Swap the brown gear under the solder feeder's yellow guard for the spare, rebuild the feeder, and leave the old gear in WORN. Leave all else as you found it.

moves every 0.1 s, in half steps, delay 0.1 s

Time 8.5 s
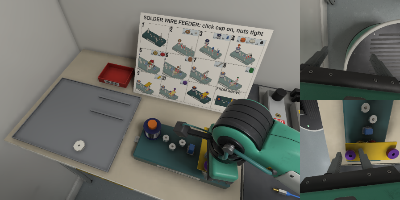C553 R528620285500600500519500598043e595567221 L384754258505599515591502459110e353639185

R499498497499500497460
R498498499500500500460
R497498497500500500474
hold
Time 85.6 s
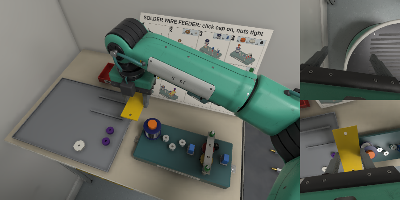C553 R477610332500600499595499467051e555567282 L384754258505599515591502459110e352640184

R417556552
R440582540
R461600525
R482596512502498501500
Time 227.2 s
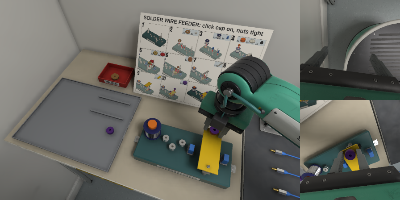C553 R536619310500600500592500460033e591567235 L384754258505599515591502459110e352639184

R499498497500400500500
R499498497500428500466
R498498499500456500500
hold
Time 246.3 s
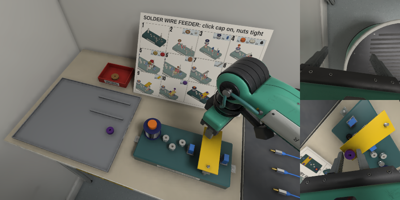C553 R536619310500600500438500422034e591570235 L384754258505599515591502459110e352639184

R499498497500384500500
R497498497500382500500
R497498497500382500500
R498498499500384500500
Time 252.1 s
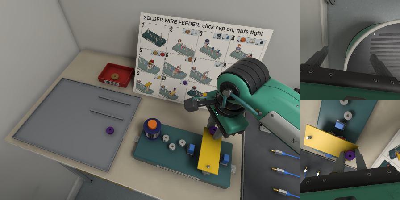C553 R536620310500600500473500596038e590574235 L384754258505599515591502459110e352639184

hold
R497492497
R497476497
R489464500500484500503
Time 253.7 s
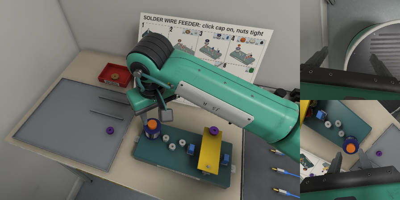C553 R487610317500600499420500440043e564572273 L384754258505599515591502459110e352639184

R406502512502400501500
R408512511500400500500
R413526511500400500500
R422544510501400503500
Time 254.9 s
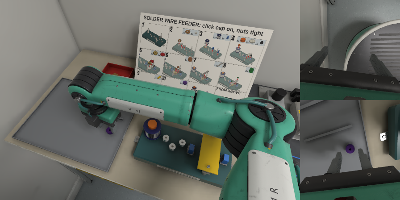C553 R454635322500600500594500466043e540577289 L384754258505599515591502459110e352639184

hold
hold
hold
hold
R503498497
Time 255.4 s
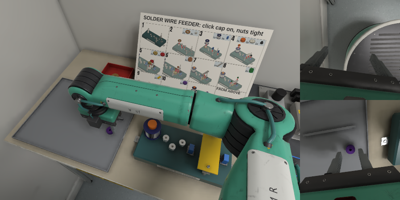C553 R453636322500600500595500469043e540577289 L384754258505599515591502459110e352639184

hold
R503498497
hold
hold
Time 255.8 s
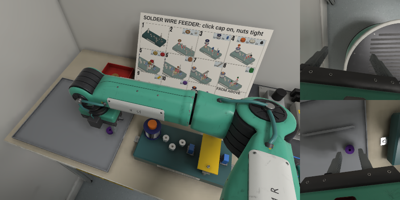C553 R454636322500600500595500468043e540577288 L384754258505599515591502459110e352639184

R500504500
R502512501
R502520501
R500524500
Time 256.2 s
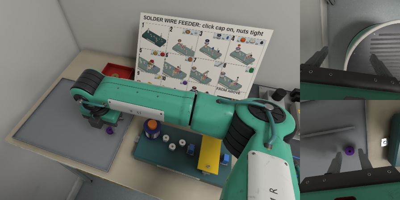C553 R454638323500600499595500468043e540578288 L384754258505599515591502459110e352639184

R500522500502500501500
R500514500
R501506498
hold
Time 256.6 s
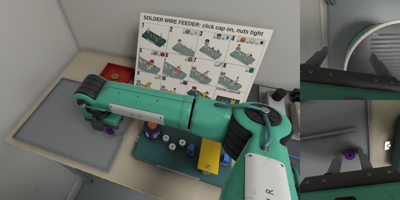C553 R454642323500600500595500468043e540580288 L384754258505599515591502459110e352639184

R501500498500500500460
R501498498500500500460
R501498498500500500472
hold
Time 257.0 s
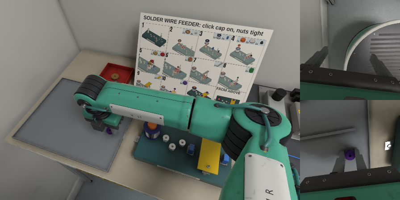C553 R454642323500600500595500468025e540580288 L384754258505599515591502459110e352639184

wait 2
R499478497
R501452498
R503424497500490500500
R512406492500482500500
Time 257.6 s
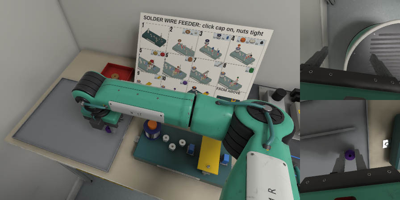C553 R454635323500600500595500469025e541575289 L384754258505599515591502459110e352639184

R534394482500478500500
R557398468500478500500
R584422455500478500500
R604452444498478499500
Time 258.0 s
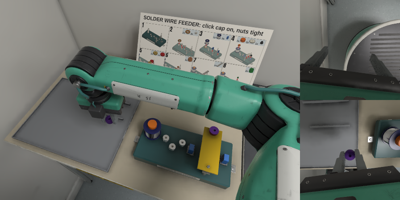C553 R461616319500600501599501483025e548566286 L384754258505599515591502459110e352639184

R615478438498476499500
R621492436498476499500
R621498436498478499500
R618500437498478499500
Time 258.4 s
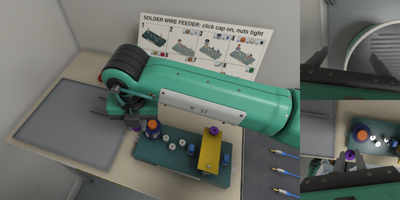C553 R485610307499600501600501500025e570562270 L384754258505599515591502459110e352639184

R616502436499476497500
R616504436499476497500
R613508439500478500500
R607514443500478500500
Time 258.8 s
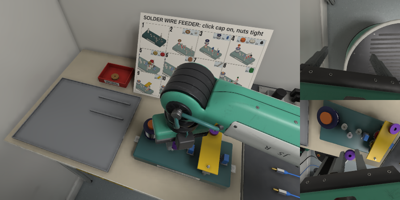C553 R513610293500600500598500520025e591561237 L384754258505599515591502459110e352639184

R577522457498478499500
R544524473499480497500
R517516490501488498500
hold
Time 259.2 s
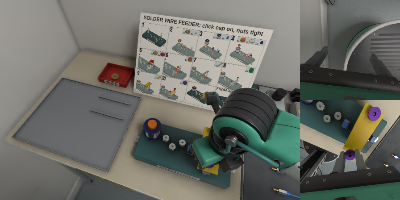C553 R527615285500600500594500533025e596561223 L384754257505599515591502459110e352639184

hold
hold
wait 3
R496498500
hold
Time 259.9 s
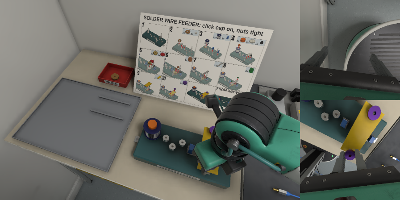C553 R528615285500600500594500535025e596561222 L384754258505599515591502459110e352639184

hold
hold
R499500497500498500500
R499502497
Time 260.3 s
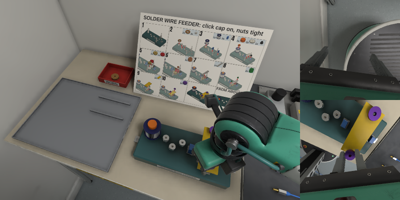C553 R528616285500600500594500535025e596561222 L384754258505599515591502459110e352639184

R499506497
R498506499
R498506499
R496506498
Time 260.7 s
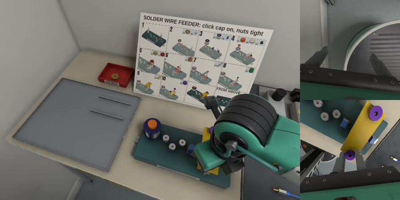C553 R528617285500600500594500535025e596561222 L384754258505599515591502459110e352639184

R497508497
R497506497
R498504499
hold
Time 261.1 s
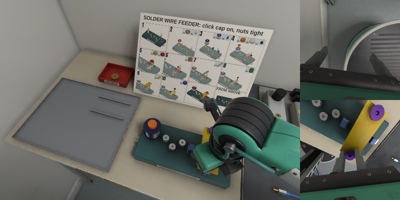C553 R528619285500600500594500535025e596562222 L384754258505599515591502459110e352639184

hold
R496500498500534500500
R496500498500570500500e498498504
R496500498499596502500
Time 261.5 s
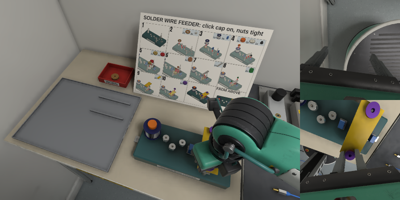C553 R528619285500600500599500511025e596562222 L384754258505599515591502459110e352639185

R496500498499610502500
R496500498499614502500
R496500498499616502500
R496500498499616502500e500500500
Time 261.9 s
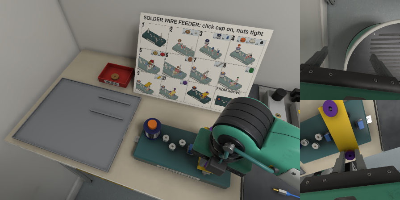C553 R528619285500600500582500443025e596563222 L384754258505599515591502459110e352639185

R496500498500618500500
R496500498500618500500
R496500498499616502500
R496500498500616500500e499500502
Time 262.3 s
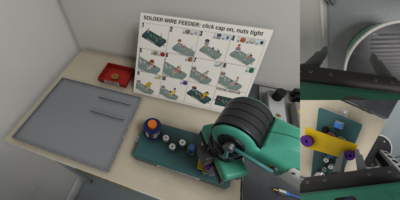C553 R528619285500600500498500400025e596564222 L384754258505599515591502459110e352639184

R496500500500618500500
R496500500500616500500
R496500500500616500500
R496500500500616500500
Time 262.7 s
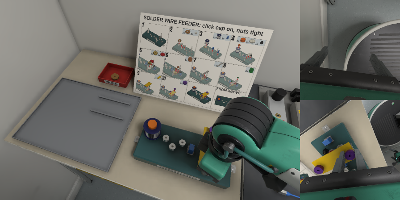C553 R528619285500600500423500436025e595564222 L384754258505599515591502459110e352639185

R496500500500618500500e503500499
R496500500500618500500
R496500500500616500500
R496500500500616500500
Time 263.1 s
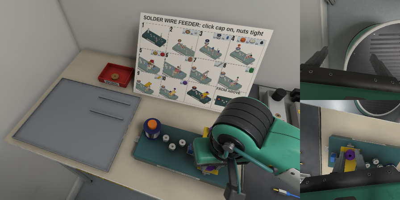C553 R528619285500600500402500518025e595565222 L384754258505599515591502459110e352640184

R496500498500616500500
R496500498500618500500e500498500
R496500498500618500500
R496500498500616500500
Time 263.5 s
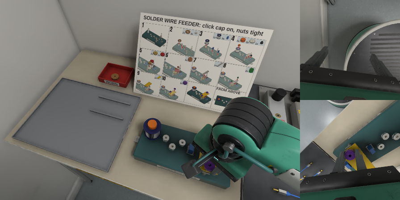C553 R528619285500600500451500587025e595565222 L384754258505599515591502459110e352639184

R496500498500612500500
R496500498500590500500
R496500498500562500500
R496500498500532500500
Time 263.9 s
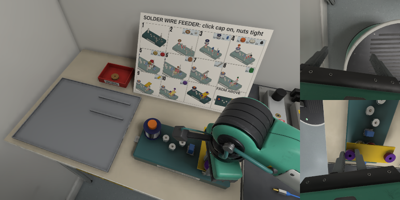C553 R528619285500600500515500599025e595567221 L384754258505599515591502459110e352639184

hold
R496500498500502500500
hold
hold
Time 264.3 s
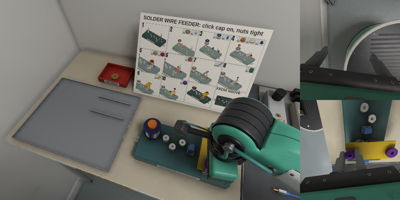C553 R528619285500600500520500598025e595567221 L384754258505599515591502459110e352639184

R496500498500498500510
R496500498500498500509
R498498499500500500500
hold
R498498499500494500500
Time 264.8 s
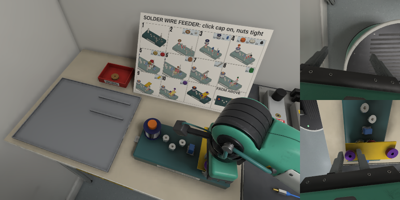C553 R528619285500600500520500598034e595567221 L384754258505599515591502459110e352639184

R498498499500466500500
R498498499500434500500e502492501
R498498499500406500500
R498498499500390500500
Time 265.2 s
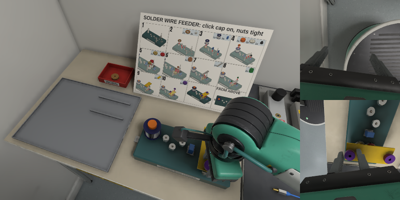C553 R528619285500600500486500599034e595566222 L384754258505599515591502459110e352640184

R496498498500386500500
R497498497503384499500e500492500
R499498497502384501500
R498498499500384500500
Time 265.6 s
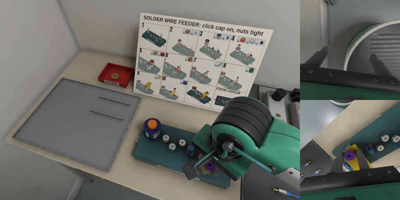C553 R528619285500600500416500554034e595565222 L384754258505599515591502459110e352640184

R498498499500384500500
R498498499502384501500
R498498499502386501500e500490500
R496498498501386498500
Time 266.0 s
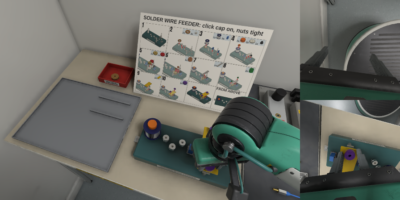C553 R528619285500600500404500471034e596564222 L384754258505599515591502459110e352639184

R496496498501384498500
R499498497500382500500
R499498497500384500500
R499498497500384500500
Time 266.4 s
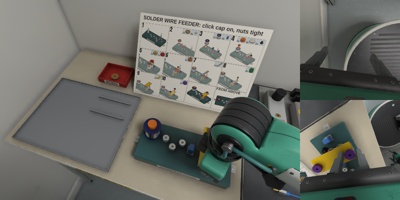C553 R528619285500600500460500408034e596564222 L384754258505599515591502459110e352639184

R496498498500384500500e502492501
R498498499500384500500
R498498499500384500500
R499498497500384500500
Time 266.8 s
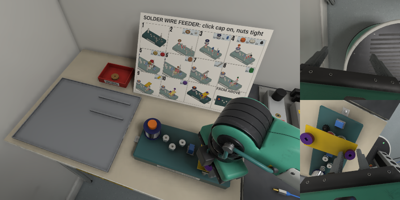C553 R528619285500600500544500410034e596563222 L384754258505599515591502459110e352639184

R499498497500384500500
R498498499500384500500e502492501
R496498498500384500500
R496498498501388498500
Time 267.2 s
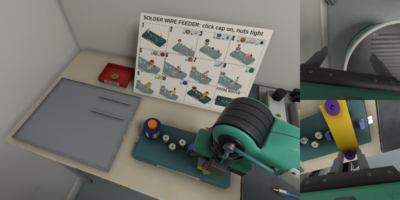C553 R528619285500600500597500476034e596562222 L384754258505599515591502459110e352639184

R499498497501412498500
R499498497500438500466
R498498499500468500500
R498498499500490500500
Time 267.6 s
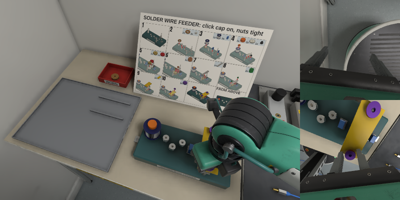C553 R528619285500600500594500534025e596562222 L384754258505599515591502459110e352639184

hold
R496498498500506500500
R496498498500534500500
R496498498500566500500
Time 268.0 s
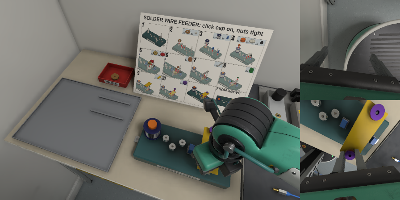C553 R528619285500600500594500534025e596562222 L384754258505599515591502459110e352639184

R496498498500594500500e499498502
R496498498500608500500
R496498498500614500500
R496498498500616500500
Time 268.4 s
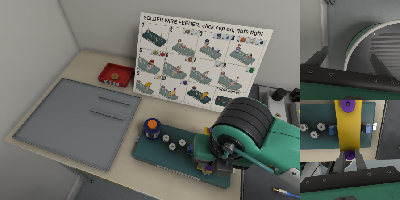C553 R528619285500600500592500462025e596563222 L384754258505599515591502459110e352639185

R496498498500618500500e499500502
R496498498500616500500
R496498498500616500500
R496498498500616500500
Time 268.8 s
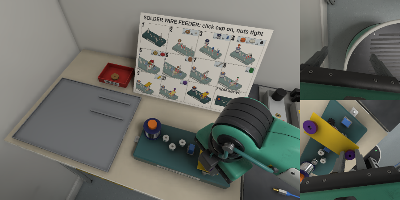C553 R528619285500600500530500405025e596563222 L384754258505599515591502459110e352639184

R496498498500618500500
R496498498500616500500e499500502
R496498498500616500500
R496498498500616500500
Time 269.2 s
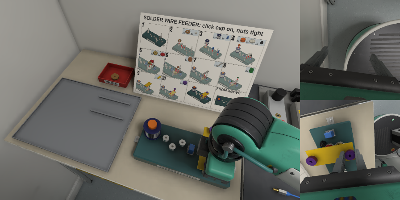C553 R528619285500600500447500416025e595564222 L384754258505599515591502459110e352639184

R496498498500616500500
R496498498500618500500e499500502
R496498498500616500500
R496498498500616500500
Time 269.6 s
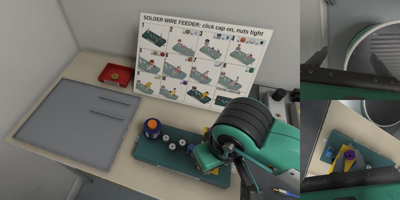C553 R528619285500600500403500476025e595564222 L384754258505599515591502459110e352639184

R496498498500616500500
R496498498500616500500
R496498498500614500500e499500502
R496498498500616500500
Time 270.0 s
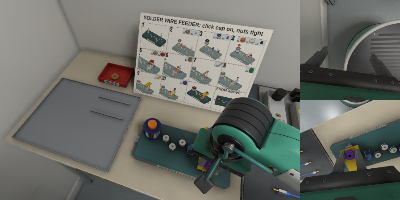C553 R528619285500600500426500567025e595566222 L384754258505599515591502459110e352639184

R496498498500616500500
R496498498500610500500
R496498498500590500500e499500502
R496498498500562500500
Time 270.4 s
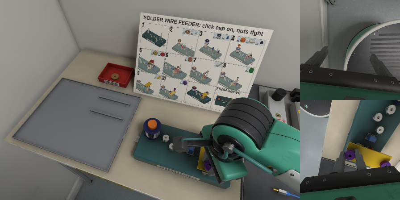C553 R528619285500600500499500600025e595566221 L384754258505599515591502459110e352639185

R496498498500534500500
hold
hold
hold
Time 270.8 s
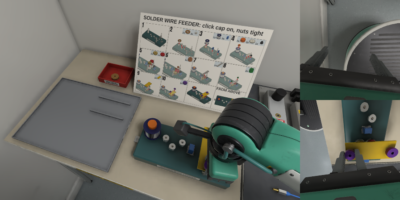C553 R528619285500600500520500598025e595566221 L384754258505599515591502459110e352639185

R496498498500498500510
R496498498500498500509
hold
R498498499500500500500
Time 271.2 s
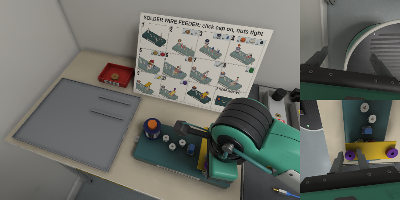C553 R528619285500600500520500598034e595566222 L384754258505599515591502459110e352639185

R498498499500482500500
R498498499500450500500
R498498499500420500500
R498498499500398500500
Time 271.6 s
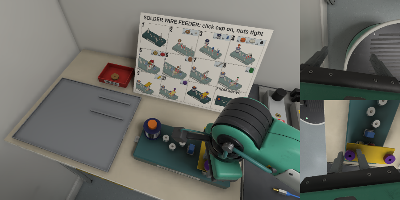C553 R528619285500600500486500599034e595566222 L384754258505599515591502459110e352639185

R498498499500388500500e502492501
R498498499500386500500
R498498499502384501500
R496498498502384501500
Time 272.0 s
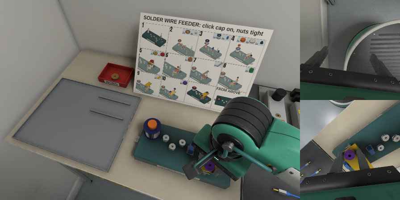C553 R528619285500600500416500555034e595565222 L384754258505599515591502459110e352639184

R497498497501384498500
R499498497501384498500e502490501
R498498499500384500500
R498496499500384500500
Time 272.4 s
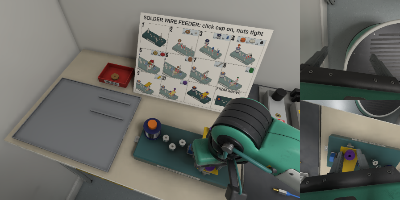C553 R528619285500600500404500471034e596564222 L384754258505599515591502459110e352640184

R496498498500384500500
R496498498500384500500
R498498499500384500500
R499498497500384500500e500494500
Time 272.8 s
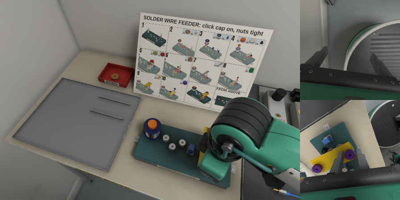C553 R528619285500600500460500409034e595564222 L384754258505599515591502459110e352640184

R499498497500384500500
R499498497500384500500
R498498499500384500500
R498498499500384500500e502490501
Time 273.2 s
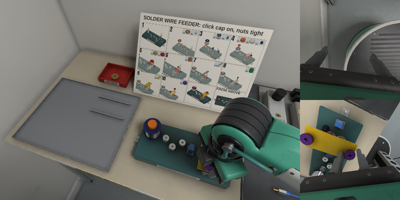C553 R528619285500600500544500410034e596564222 L384754258505599515591502459110e352639184

R498498499500384500500
R497498497500384500500
R497498497500384500500
R498498499500384500500
